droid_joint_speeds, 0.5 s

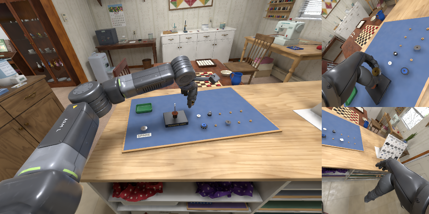R joints 9 130 28 120 111 -62 47, 428 -264 300, 0 0 -100, 100 0 0, 96, tips 15 -12 123, 21 106 124, 4 106 125, -13 107 122, -28 104 102. L joints 104 41 -85 89 63 -78 57, 641 212 139, 0 0 -100, -99 -12 0, 25, tips 16 -26 124, 24 -66 125, 7 -66 125, -10 -42 56, -22 -41 51. Torso joints 191. Base. Head 31 29. Camera 160 53 493, 66 46 -60, 52 -85 -8

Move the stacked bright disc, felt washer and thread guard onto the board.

[0.00, 0.00, 0.00, 0.00, 0.00, 0.00, 0.00, 0.00, 0.000, 0.000, 0.000, 0.000, 0.000, 0.000, 0.000, 0.000, 0.000, 0.000, 0.000, 0.000, 0.000, 0.000, 0.000, -0.13, -0.27, -0.04, -0.14, -0.16, 0.05, 0.16, 0.89, 0.000, 0.000, 0.000, 0.000, 0.000, 0.000, 0.000, 0.000, 0.000, 0.000, 0.000, 0.000, 0.000, 0.000, 0.000, 0.000, 0.000, 0.000, 0.000, 0.00, 0.00]
